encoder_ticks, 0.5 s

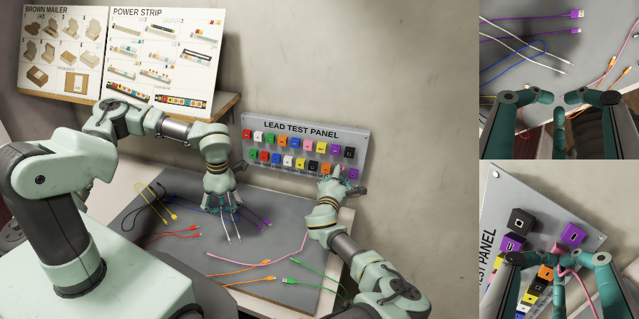R joints 68 30 -86 86 -13 -54 -63, 756 -118 175, 98 18 0, 0 0 -100, 2, tips 0 -9 132, 7 5 132, -9 5 132. L joints 105 31 -105 108 -109 95 -32, 463 120 142, 0 0 -100, 21 -98 0, 18, tips 0 17 132, 15 -8 133, -15 -9 133. Torso joints 325. Base. Camera -73 -357 799, 66 50 -56, 57 -82 -6
2823,2388,1065,3022,1904,1428,1326,2,0,-9,132,7,5,132,-9,5,132,3238,2396,857,3273,810,3131,1687,18,0,17,132,15,-8,133,-15,-9,133,325,0,0,2048

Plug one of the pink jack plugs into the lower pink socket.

2826,2380,1065,3006,1902,1436,1326,13,0,10,117,-17,-9,108,14,-8,109,3239,2397,857,3276,810,3132,1687,18,0,17,132,15,-9,133,-15,-9,132,325,0,0,2048
